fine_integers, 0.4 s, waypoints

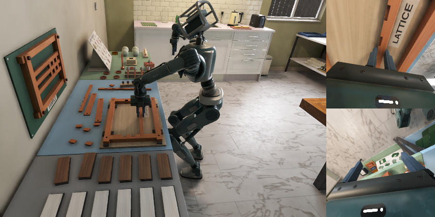R 242 -388 187, 0 0 -100, 0 100 0, 110. L 300 487 38, -1 0 -100, -95 -31 0, 20. Base. Camera -8 1519 712, 15 -85 -50, -98 -19 5
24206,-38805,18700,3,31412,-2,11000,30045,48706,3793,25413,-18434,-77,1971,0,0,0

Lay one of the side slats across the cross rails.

24205,-38769,18714,2,31411,-3,11000,30017,48706,3806,25395,-18428,-103,3471,-5,8,4
